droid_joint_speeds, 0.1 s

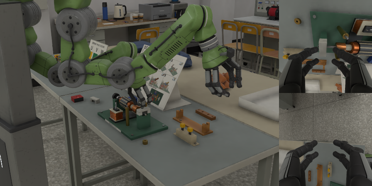R joints 55 -6 84 56 127 139 -96, 373 -615 1122, 25 -35 -90, -94 15 -32, 41, tips 19 -29 147, 18 29 147, -18 29 147, -18 -29 147. L joints -52 -4 51 69 36 -129 -5, 416 -155 937, 28 -6 -96, 17 98 -1, 37, tips 18 26 147, 18 -26 146, -18 -26 147, -18 26 146. Torso joints 745. Base. Camera -551 -1173 1488, 64 69 -34, 72 -69 -2

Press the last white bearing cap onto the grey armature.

[0.00, 0.00, 0.00, 0.00, 0.00, 0.00, 0.00, 0.67, 0.000, 0.000, 0.000, 0.000, 0.000, 0.000, 0.000, 0.000, 0.000, 0.000, 0.000, 0.000, 0.43, -0.57, 0.48, 0.29, 0.37, -0.29, 0.50, 0.70, 0.000, 0.000, 0.000, 0.000, 0.000, 0.000, 0.000, 0.000, 0.000, 0.000, 0.000, 0.000, 0.000, 0.000, 0.000, 0.00]
